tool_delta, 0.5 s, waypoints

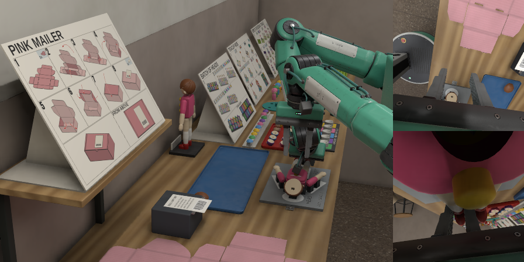R 385 728 1706, 21 70 68, -95 -1 31, 19. L 257 517 1274, 0 100 0, -97 0 24, 41. Base. Camera 773, 0 34 94, 100 -1 0

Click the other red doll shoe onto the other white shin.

R498496501502502503515 L502500501500500500500 B500501501
